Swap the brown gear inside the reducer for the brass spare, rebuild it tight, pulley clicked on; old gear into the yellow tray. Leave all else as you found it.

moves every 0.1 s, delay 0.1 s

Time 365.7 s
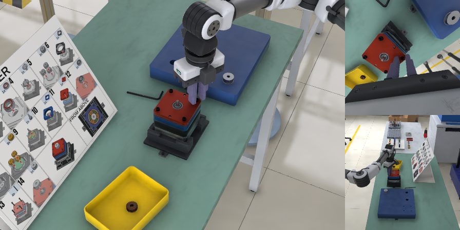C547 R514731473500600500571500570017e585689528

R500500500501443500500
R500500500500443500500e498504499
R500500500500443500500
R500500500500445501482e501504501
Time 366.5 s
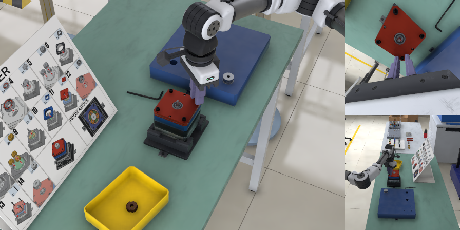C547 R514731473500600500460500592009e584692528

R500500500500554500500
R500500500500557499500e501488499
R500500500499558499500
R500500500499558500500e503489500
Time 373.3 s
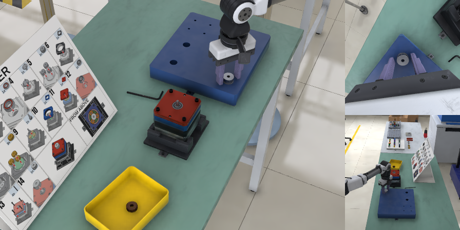C547 R537746506500600500411500455039e621685541

R500500500500500500461
hold
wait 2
R500495500
R500490500
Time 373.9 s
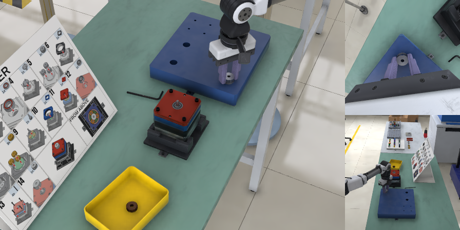C547 R537746506500600500411500455028e621685541

R498480498
R495472495
R488463487
R481458479e475476490
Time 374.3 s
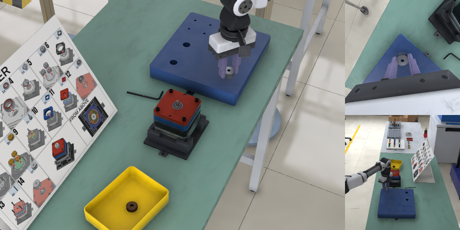C547 R535736505500600500411500455028e618680540

R472461469e462475485
R465469461e454479481
R460481456e448487478
R459490455e448492475
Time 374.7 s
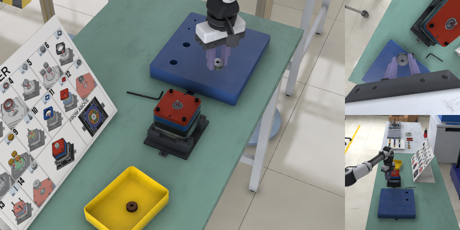C547 R525723494500600500411500455028e606673535

R462496459e454496475
R467499464e461498476
R473500471e469499479
R479500477
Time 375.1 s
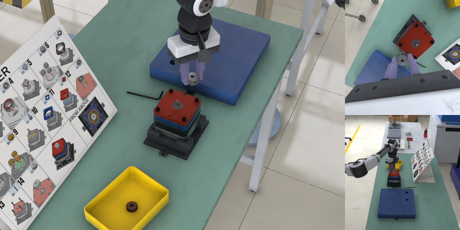C547 R508720475500600500411500455028e583670523

R486500485
R491500491
R496500496
hold
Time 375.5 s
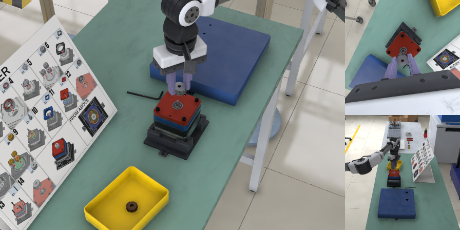C547 R503720469500600500411500455028e578671519

hold
R500500500
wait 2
R500504500500499500500
R500508501
R500512501
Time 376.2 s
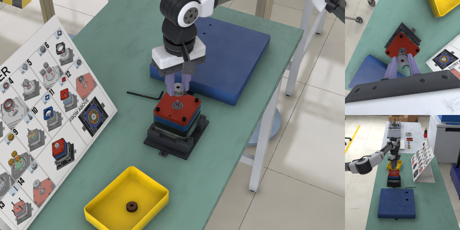C547 R503720469500600500411500455028e578671519

R500514501
R500514500
R500512500
R500509500
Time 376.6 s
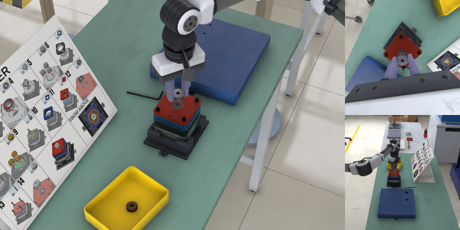C547 R503726470500600500411500454028e578674520

R500506500
R500504500
R500503500
hold
